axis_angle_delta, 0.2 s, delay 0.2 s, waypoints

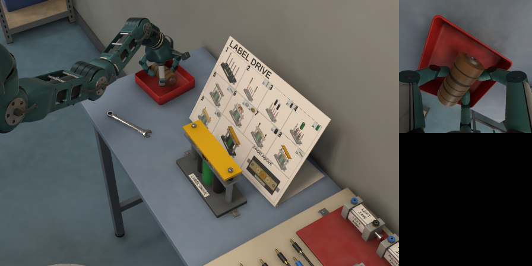R 640 277 44, 0 0 -100, -100 -6 0, 51, tips 0 -41 145, 26 15 140, -26 15 140. Base. Camera -37 -922 1263, 39 56 -74, 82 -57 1

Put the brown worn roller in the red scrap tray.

position: -0.1 -0.1 -0.5; rotation: -0.69 -0.32 -0.65 0.4; gripper: 3.7; thumb: 0.0 1.8 -0.6; index: -1.0 -0.6 -0.5; middle: 1.0 -0.6 -0.5
base: 0.0 0.0 0.0
